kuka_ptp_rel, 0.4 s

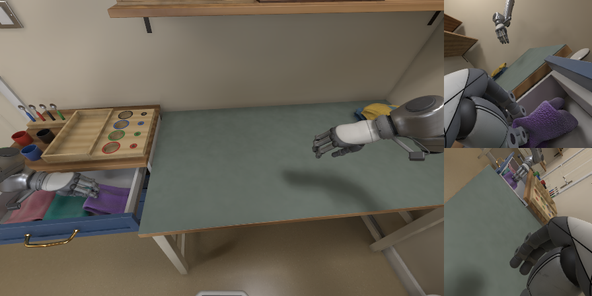R joints 77 94 -106 106 -22 36 65, 538 -340 956, 30 10 -95, 4 99 12, 39, tips 14 23 134, 25 79 135, 7 79 135, -11 79 131. L joints 22 67 -31 61 143 -86 -112, 497 494 770, 12 -49 -87, -4 87 -49, 0, tips 18 -49 132, 26 -64 136, 6 -62 135, -11 -56 131. Torso joints 702. Base. Head 0 46. Camera 135 0 1401, 69 0 -72, 0 -100 0

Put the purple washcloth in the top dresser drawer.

L: PTP_REL {A1 1.21, A2 -2.26, A3 0.06, A4 -5.16, A5 -1.11, A6 -3.02, A7 -1.35}
